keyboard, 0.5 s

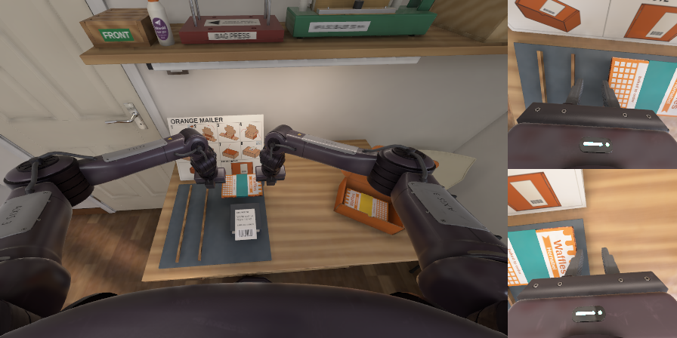R 63 617 409, 1 98 19, 100 -2 5, 35. L -167 618 396, -2 98 18, 100 1 6, 35. Base. Head 0 52. Camera 705, 0 79 62, 100 0 0

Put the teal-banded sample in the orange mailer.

R> d36 r36 s4 i7 e1 z2 L> d36 r36 s3 i7 j1 z2
